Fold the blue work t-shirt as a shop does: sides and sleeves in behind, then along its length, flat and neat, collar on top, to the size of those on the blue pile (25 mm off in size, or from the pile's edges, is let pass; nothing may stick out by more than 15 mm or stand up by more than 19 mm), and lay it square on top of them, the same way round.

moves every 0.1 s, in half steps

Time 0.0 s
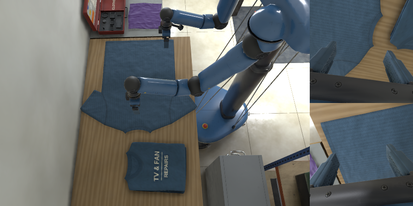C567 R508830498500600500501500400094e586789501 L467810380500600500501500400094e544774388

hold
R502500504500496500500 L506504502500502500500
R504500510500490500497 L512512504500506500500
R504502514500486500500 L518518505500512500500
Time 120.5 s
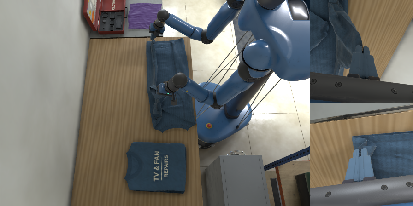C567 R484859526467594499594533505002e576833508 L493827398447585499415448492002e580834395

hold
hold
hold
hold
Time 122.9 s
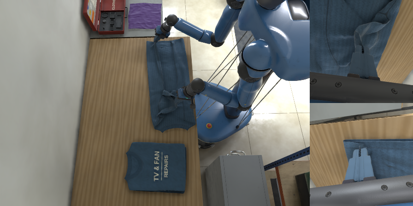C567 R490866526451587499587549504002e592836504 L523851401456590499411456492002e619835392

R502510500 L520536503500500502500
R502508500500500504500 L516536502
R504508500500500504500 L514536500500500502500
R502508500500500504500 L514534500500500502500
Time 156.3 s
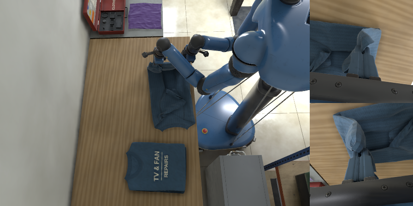C567 R536830457478597506505508400004e617808477 L490831454477597507496492600004e561804403

B498504500
B498504500
hold
B499502500
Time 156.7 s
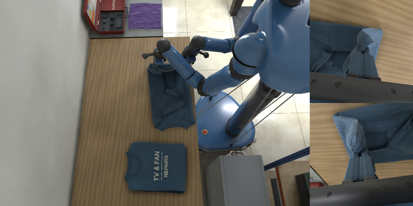C567 R536830455478597506505508400004e617808475 L490831452477597507496492600004e561804401

hold
hold
hold
hold
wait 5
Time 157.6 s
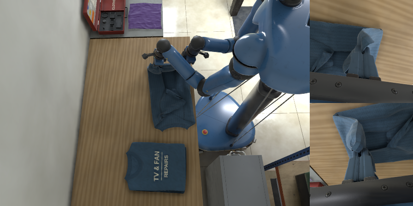C567 R536830455478597506505508400004e617808475 L490831452477597507496492600004e561804401

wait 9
E503500
E518499
E543498
E575497
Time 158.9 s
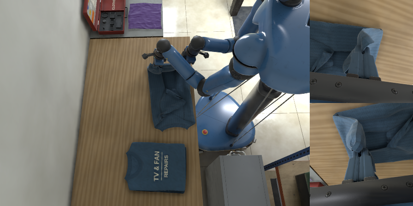C567 R536830455478597506505508400004e617808475 L490831452477597507496492600004e561804401

E604496
E629495
E646495
E655495
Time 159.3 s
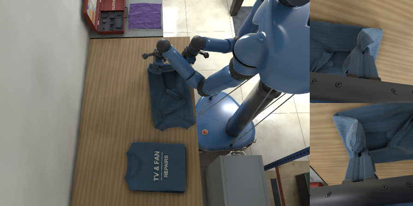C567 R536830455478597506505508400004e617808475 L490831452477597507496492600004e561804401

E654495
E645495
E627495
E602496
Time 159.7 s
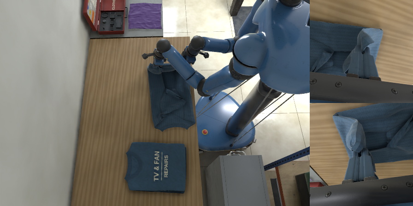C567 R536830455478597506505508400004e617808475 L490831452477597507496492600004e561804401

E570497
hold
hold
hold
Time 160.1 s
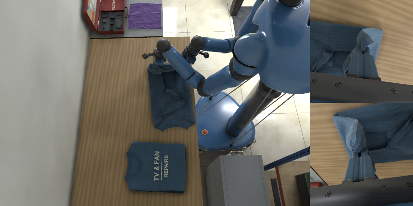C567 R536830455478597506505508400004e617808475 L490831452477597507496492600004e561804401

hold
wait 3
E495500
E477501
E447503
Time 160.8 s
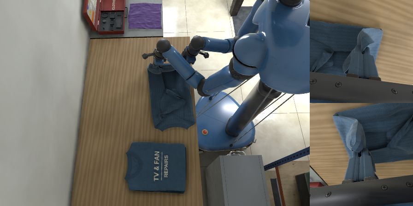C567 R536830455478597506505508400004e617808475 L490831452477597507496492600004e561804401

E414504
E385506
E365506
E358507
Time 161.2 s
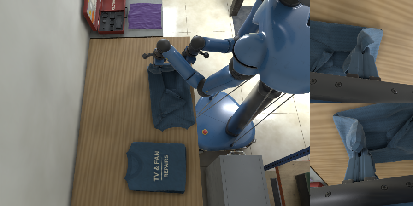C567 R536830455478597506505508400004e617808475 L490831452477597507496492600004e561804401

E363506
E380506
E409504
E444503
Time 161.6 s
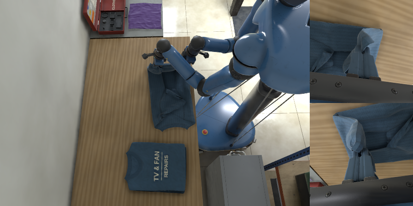C567 R536830455478597506505508400004e617808475 L490831452477597507496492600004e561804401

hold
hold
hold
hold
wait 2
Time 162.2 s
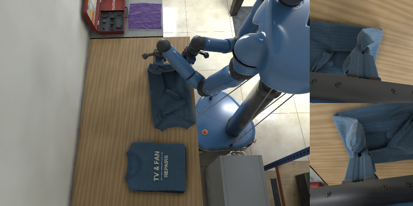C567 R536830455478597506505508400004e617808475 L490831452477597507496492600004e561804401

R502500492496500500500 L502500492
R503500484492500498500 L501500484
R503500478490498499500 L503498478
R503498476490498499500 L502498474
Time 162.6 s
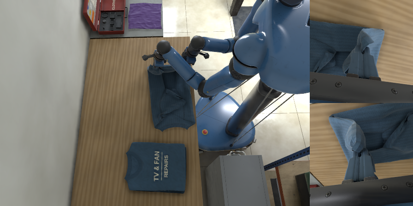C567 R536831452478598501506503400004e617808475 L491831449477597507496492600004e562805399

R502498474488498497500 L502500472500498500500
R502500472486498497500 L502500470
R504502468484498497500 L502500468500498502500
R504500466484498497500 L502500466
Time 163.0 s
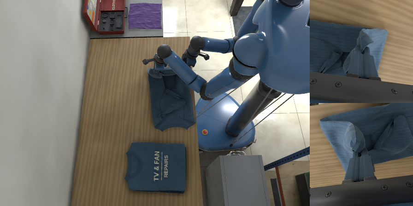C567 R536831447480598493507494400004e616808475 L491831443477597507495492600004e564806395

R504500464482498499500 L504500462
R504500462482498499500 L504500460500498500500
R504502460482498497500 L504502460
R504500458480498495500 L504500458
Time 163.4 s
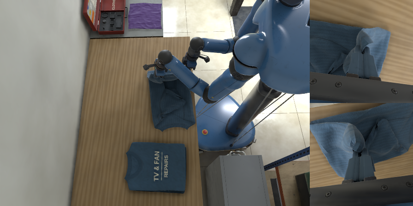C567 R537831437483596478508479403004e616808475 L492831434476597507494491599004e568807391

R504500458478498495500 L503500456500498500500
R501502456480498495500 L503502456
R503504456482496493500 L503504454500496500500
R505504454481496491500 L503506452
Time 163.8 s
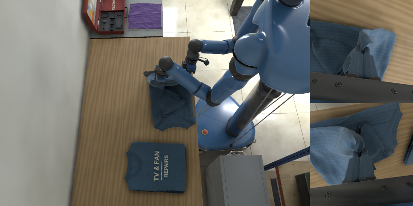C567 R538831429487593465509466406004e615808474 L492831425476597507493491599004e572808388

R503506454483496491500 L503506452500496498500
R503510452483496491500 L503510450498494498500
R503512452483496489500 L503512450498494498500
R503512454483496489500 L505514452500496498500
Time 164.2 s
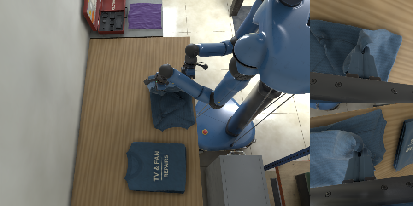C567 R539834417496588452508452413004e612807473 L493834412478597505489492599004e575809385

R505514454483496489500 L503514452500496498500
R505516454483496491500 L503514452500494498500
R503518456483496491500 L503518454500494496500
R504520458487496491500 L503520456500494496500
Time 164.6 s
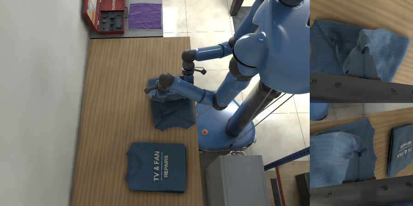C567 R540837408503582443507443418004e609806471 L494837403479598505485492599004e579809383

R502522460490496493500 L504524458500494496500
R502526462490496495500 L504528458500494496500
R504530464490496493500 L504530460500492496500
R504532464490496493500 L502532462500492496500
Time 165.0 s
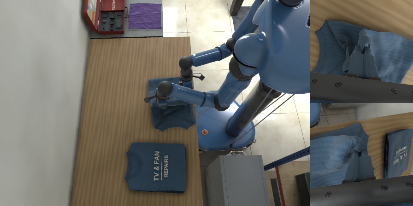C567 R540844398511576436506435424004e606805469 L495843393483598504480492598004e581809382

R502532466492496494500 L502532466500494496500
R502532470492496494500 L502532468500494496500
R502530474494498496500 L502532472500494496500
R503530476496498496500 L503530476500494496500
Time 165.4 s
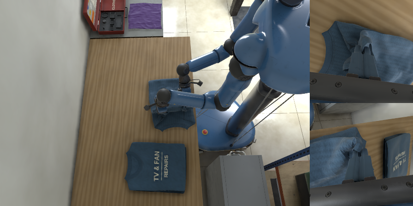C567 R541851391516571432505431428003e603804466 L495851385486599504476493597004e582809382

R503530478496498498500 L503528478500496496500
R501530482498498498500 L503530480500498496500
R501530484498498498500 L501530484500498496500
R501526484 L501526484
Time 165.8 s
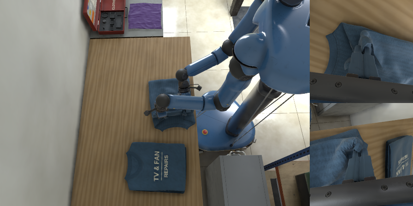C567 R541858386519570431505429430003e600802464 L496858381489599504474494596004e581809382

R501524488 L501524486500496498500
R501524490498500500500 L501524490
R501522490498498498500 L502520492500498498500
R502516492 L502516492
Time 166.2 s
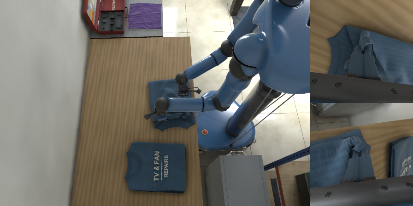C567 R541863383520569430505428431003e597801462 L496863378491600503472494596004e581809382

R502508496 L500510496
hold
R500500500 L500498500
hold
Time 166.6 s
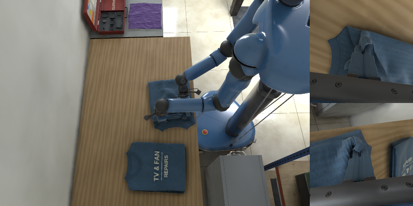C567 R541865383520569430505428430003e597801461 L496864378491600503472494596004e581809382

hold
R500500498498500500500 L500502496
R502502494 L500504494
R502504492498500498500 L502504494
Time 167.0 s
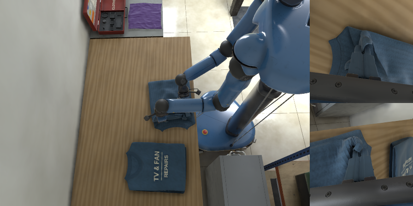C567 R541865382520568430505428431003e596801461 L496865377491600503472494596004e581809382

R502504492 L502504492500498498500
R502502494496500500500 L502504492
R502502494498500500510 L500504494500500500510
R502500494498500498507 L500502494500500500506
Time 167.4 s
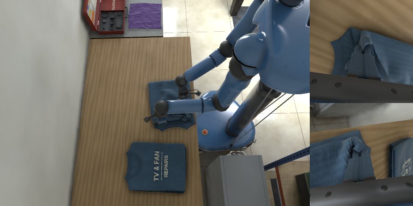C567 R542866381520567429504427432003e596800460 L496866376492600504471494596004e580809381

R502492492498498498517 L502500492500498500516
R502490494498498498500 L501498490
R500490494498500498517 L502498492500498500520
R500490494 L500498492
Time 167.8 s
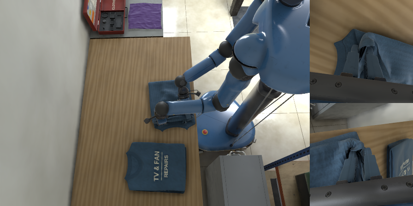C567 R542864380522566428504426433016e595800459 L496866374492600504471494595016e580809381

R500490492 L500498492
hold
R502498498498500498500 L500498498500498500500
R502498494 L502498492
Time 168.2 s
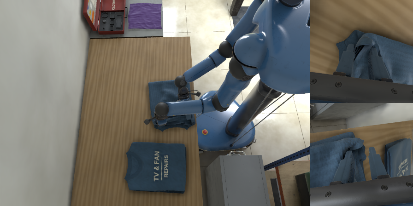C567 R542863378522565428503425434030e595800459 L496866373492600504470494595030e580809381

R499496486498498496500 L501498484498496500500
R497494480496498496500 L501496478498494500500
R497492480496498494500 L501494476498492500503
R497488484494498492500 L501492482498492500500
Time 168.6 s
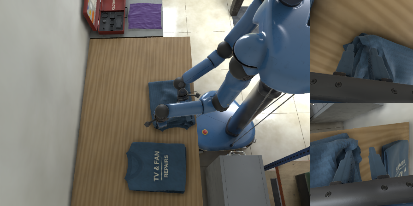C567 R542862375525563426502424435030e591797456 L496865369491600502466495594030e580809381

R497486490494498494503 L499488488500494500504
R498484496496498496500 L500484492500496500500
R496482500498498496505 L500480496498498500500
R496480500498500496500 L500474498
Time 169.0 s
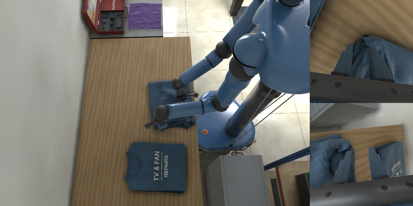C567 R541858373529559424499421438033e588796455 L496861366491600501462496593034e579809381

R498478500498500498504 L500472498498500502503
R498476502498498498500 L500472498
R498476504498500498500 L500474498500498500500
R498480502498500498500 L500476498500498500500
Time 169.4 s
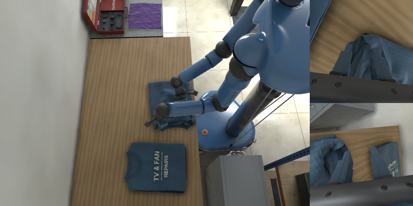C567 R540853374530557424498420440037e589796456 L496855366490600500462496592037e579809381

R498484502 L500480500
R498490502498500500500 L500488500
R500498502
hold
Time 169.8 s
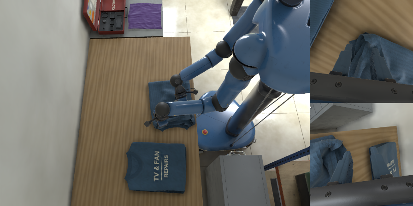C567 R540851374530556423498420441037e589797457 L496853366490600500461496592037e579809381

hold
R500498508502500502500 L500496506
R499496516504500502500 L499494514498502500500
R499494522506502504500 L499494518498504500500
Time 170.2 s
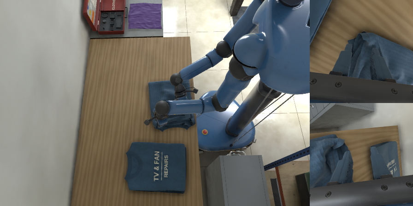C567 R539850376529558424499421439037e590797458 L496852368490600499462497593037e579809381

R500494526506502506503 L497494520500504500503
R502496530508502506500 L498492526500504500500
R500494532508502506500 L498492528500504500500
R498494536508502506500 L496494532500506500500
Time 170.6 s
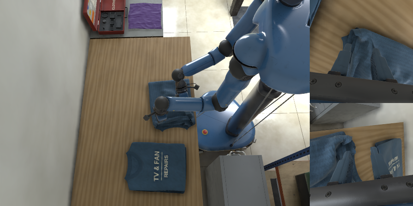C567 R539849382525563427501424435037e595800461 L495851373490600499465497594040e579809381

R498496540510502505504 L496492536500506500500
R498496542510502507500 L496492540500506500500
R501498544510502507500 L494494542500506500500
R501498548510502507500 L495496546500506498500
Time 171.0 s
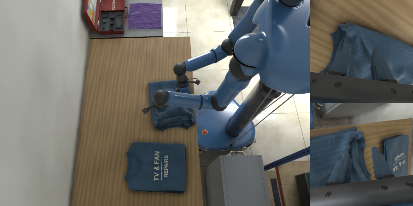C567 R539849393520571432504431428041e599803465 L494849383490600500470498595040e578809382

R499498550513502509500 L495498548500506498503
R497500552513502509500 L493498552500506500500
R499502554512502507503 L493498556498506500500
R501504558514502507500 L491500561496508498500
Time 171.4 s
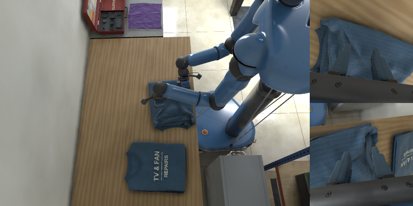C567 R539849403515577438507437423041e604805469 L493849393491600499474499597041e575809383

R500504562518502507504 L492502565494508496504
R500506568520502505500 L492504571494506496500
R498506570520502505500 L490506577494506496500
R500510570518500505500 L491508579494506496500
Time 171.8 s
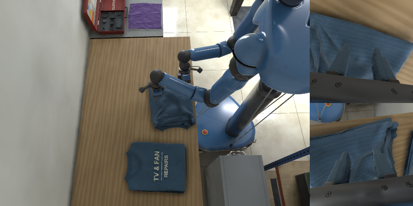C567 R539850420509587451508451413045e608806472 L490850411494600493480506598045e568808387

R500510568518500505500 L488510577494506496500
R502510564518502505500 L490512573492506496500
R501510558518502505503 L492512569492506498503
R499512550518500505500 L491510561494506498500
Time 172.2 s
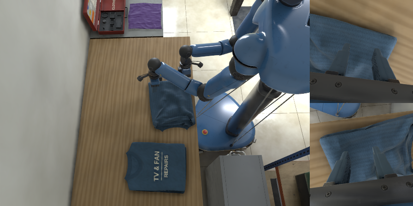C567 R539852434505593464509463407045e612807475 L488853427496599487485512598045e561805394

R499512544518500505500 L493512550496504496500
R500516536514500503500 L494516540496504496500
R500518530510500501500 L496518534496504496500
R499520524508500502500 L496520530496502496500
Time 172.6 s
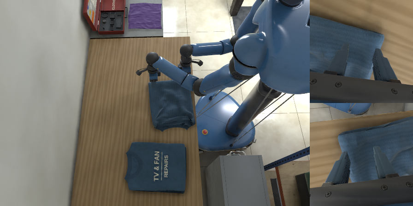C567 R538856442504596473510473404048e614808476 L487857436498599483488517598048e555802400

R499522522508500502500 L496522526496502496500
R499522518506500502500 L497522522496502496500
R499522514506500502500 L499520518496502496500
R501520512506500500500 L499518514
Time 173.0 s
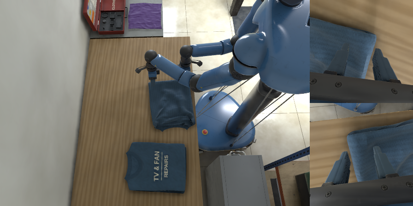C567 R538861446503597478510478403048e615808476 L486862440501598480490520597048e551800405

R503516510504500500500 L499514510498502498500
R500508504502500502500 L498508506
L500502502
hold
